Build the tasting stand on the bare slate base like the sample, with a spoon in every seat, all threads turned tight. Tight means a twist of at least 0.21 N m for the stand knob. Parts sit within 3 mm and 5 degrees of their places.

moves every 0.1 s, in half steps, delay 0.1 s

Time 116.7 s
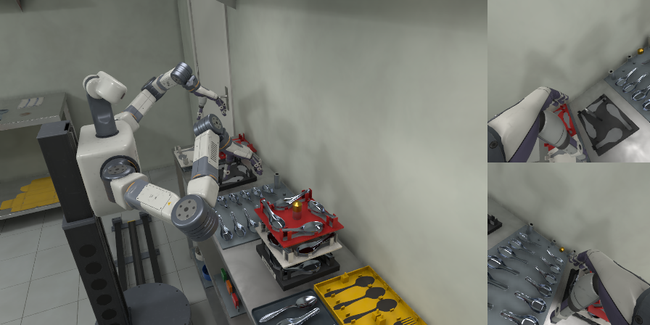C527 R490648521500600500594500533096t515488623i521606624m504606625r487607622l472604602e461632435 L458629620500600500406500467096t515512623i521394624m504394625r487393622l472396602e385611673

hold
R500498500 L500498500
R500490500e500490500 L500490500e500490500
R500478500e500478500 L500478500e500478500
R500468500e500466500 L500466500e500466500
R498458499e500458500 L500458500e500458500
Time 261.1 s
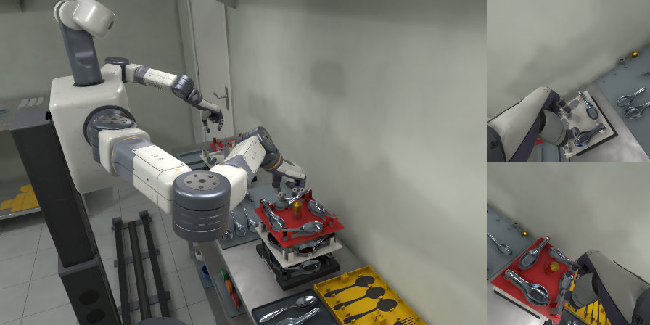C527 R525637462500600501591499542014t515526624i515567626m506544574r490540567l479539559e478580372 L462637597500600500409500458019t515477624i515429625m506456574r490460566l478461559e365575622

hold
hold
hold
hold
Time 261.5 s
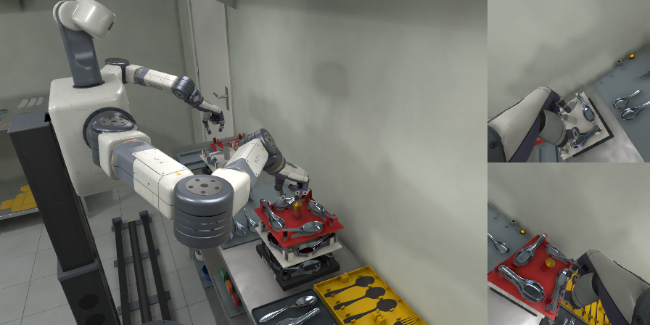C527 R525637461500600500591499542014t515526624i515567626m506544574r490540567l479539559e478580371 L462637597500600500409500458019t515477624i515429625m506456574r490460566l478461559e365575621

hold
hold
hold
hold
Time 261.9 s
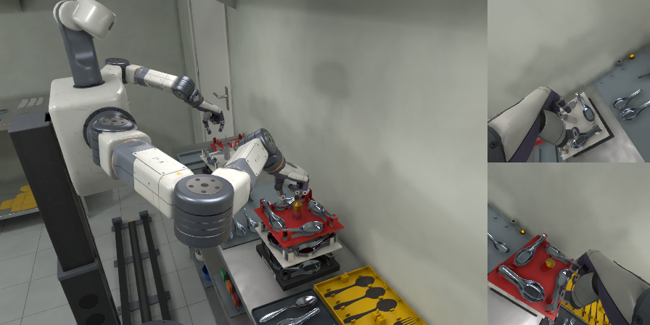C527 R525637461500600500591500542014t515526624i515567626m506544574r490540567l479539559e478580371 L462637596500600500409500458019t515477624i515429625m506456574r490460566l478461559e365575622

hold
hold
L502502497t500498500
L510508490t500497500i500501500
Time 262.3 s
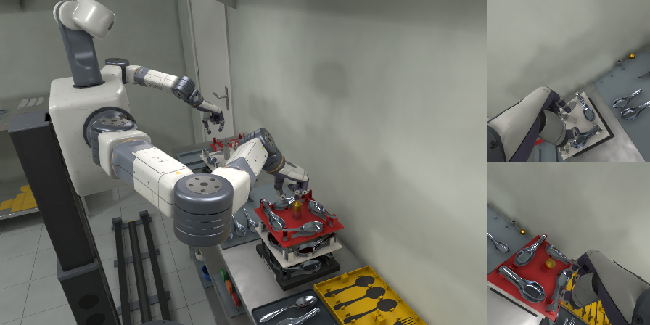C527 R525637461500600500591499542014t515526624i515567626m506544574r490540567l479539559e478580371 L462637597500600500409500458019t515477624i515429625m506456574r490460566l478461559e365575621

L521520478498498499500t501492498i501507499m500500499r500500498l501500499
L540536460494498498500t500498500i500501500m500500501r499500500l501500500
L558554439491498498500t500492499i500507499m500500499r500500499l500500499
L576568422491496498500t500501500i499500500m500500501r500500501l500500501
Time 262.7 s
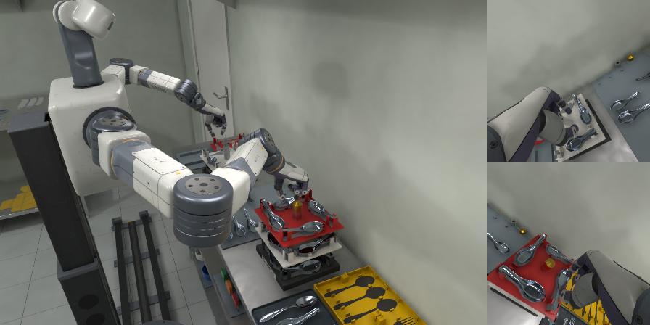C527 R525637461500600500591499542014t515526624i515567626m506544574r490540567l479539559e478580371 L466641593501600498410500457012t516471624i516433625m506456574r490460565l479461559e371576622

L585578409490496497500t500493498i500507498m500500498r500500499l500500499e638534483
L592584404491496496500t500505501i500498501m500500501r500500501l500500501
L593586402489496494500
L590584402489496494500
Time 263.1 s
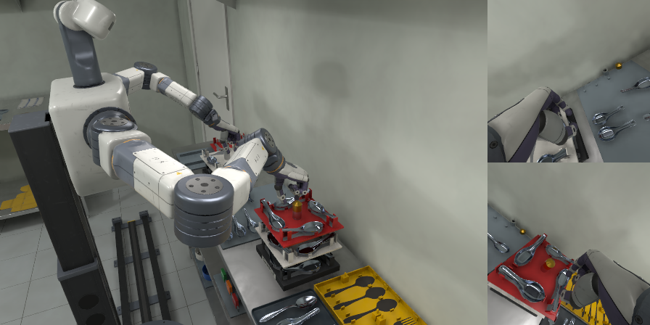C527 R525637461500600500591500542014t515526624i515567626m506544574r490540567l479539559e478581371 L484657574503600491411498455009t515470624i515435625m506457573r490460565l479461559e402586617

L589582404488496496500e614564437
L589582404490496497500e605564429
L590584405491496496500e597564420
L584580410491494496500e580568415
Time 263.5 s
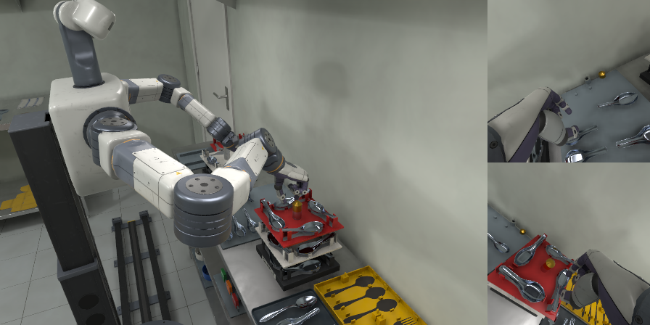C527 R525637461500600500591499542014t515526624i515567626m506544574r490540567l479539559e478581371 L500671557504599484412497453014t515474625i516433625m506457574r490460566l478461560e418595608

L578574418491496496500e568562416
L561570435494496495500e550554425
L543564455495498496500
L523552479
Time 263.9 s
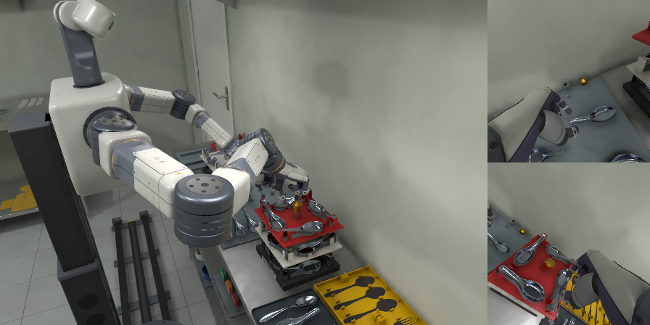C527 R525637461500600500591500542014t515526624i515567626m506544574r490540567l479539559e478581371 L516688539507597478413496451014t515474625i516433625m506457574r490460566l478461560e434609589

L510538493
L503522500
hold
hold
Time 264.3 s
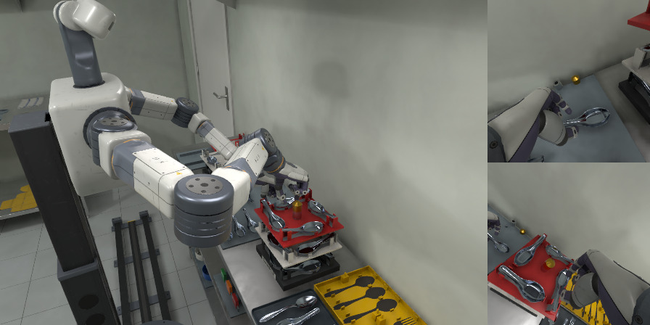C527 R525637461500600500591499542014t515526624i515567626m506544574r490540567l479539559e478580371 L518694537508597478413496451014t515474625i516433625m506457574r490460566l478461560e435613586

hold
hold
L499516504498500499500
L498532506
L498540506
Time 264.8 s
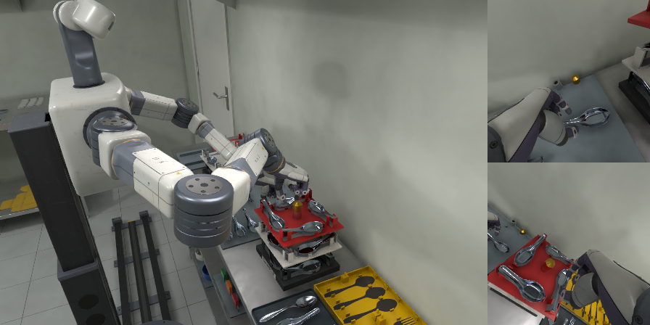C527 R525637461500600500591499542014t515526624i515567626m506544574r490540567l479539559e478580371 L518696537508597477413496451014t515474625i516433625m506457574r490460566l478461560e434615585

L500534503
L500524500
L500516500
hold
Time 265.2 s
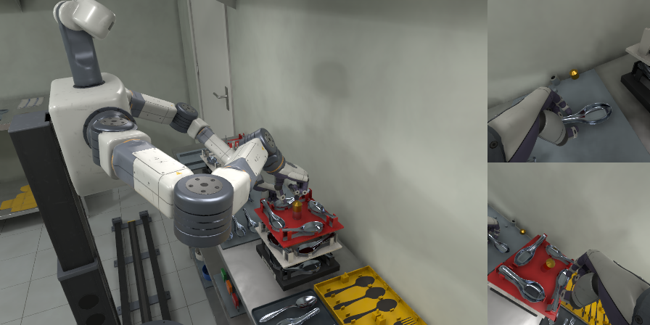C527 R525637461500600500591500542014t515526624i515567626m506544574r490540567l479539559e478580371 L518702538508597477413496451014t515474625i516433625m506457574r490460566l478461560e433617584

hold
hold
Lt501492500i504506500m499504495r500504501l501501495
Li504508500m499501493
Lt500493500m499501493r500504501
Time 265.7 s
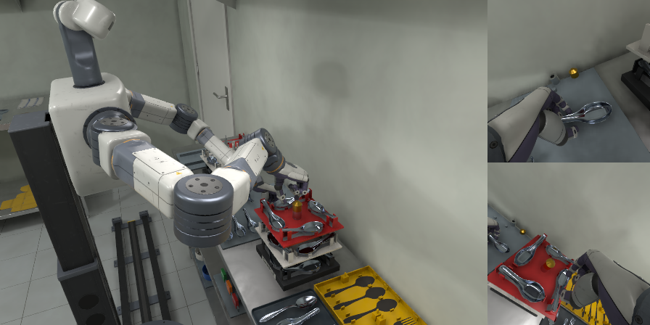C527 R525637461500600500591499542014t515526624i515567626m506544574r490540567l479539559e478580371 L518703538508597477413496451012t515473625i516434626m506457573r490460566l479461559e433618583

Li502503500m500501494r500503502
Lr500502503
Lr500502503
Lr500502504
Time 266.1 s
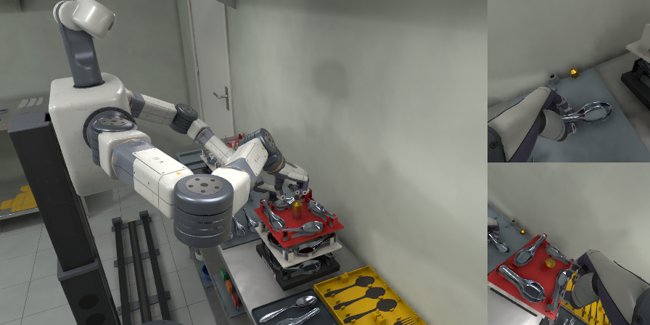C527 R525637461500600500591499542014t515526624i515567626m506544574r490540567l479539559e478580371 L518703538508597477413496451001t516466625i520440626m506459565r490465569l479462555e433618583

hold
Lr500502504
Lr500502504
hold
Lr501501503
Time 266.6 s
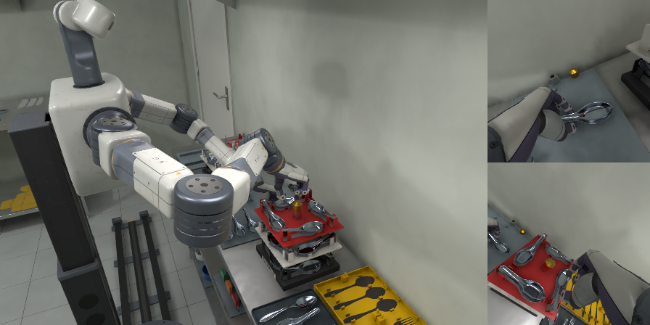C527 R525637461500600500591499542014t515526624i515567626m506544574r490540567l479539559e478580371 L518703538508597477413496451001t516466625i521440626m506460564r491469577l479462555e433618583

hold
L500492500
L500476500e504482511
L497458510e499470524
L493444527e491462538
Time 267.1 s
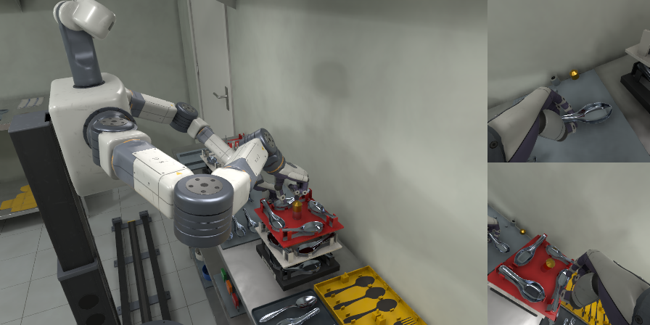C527 R525637461500600500591500542014t515526624i515567626m506544574r490540567l479539559e478581371 L518700538509597477413496451001t516466625i521440626m506460564r491470578l479462555e433617584

L484442548500498500500e476460552
L478446573e462458564
L468452596500498500500e449456572
L464450615500498500500e438450576
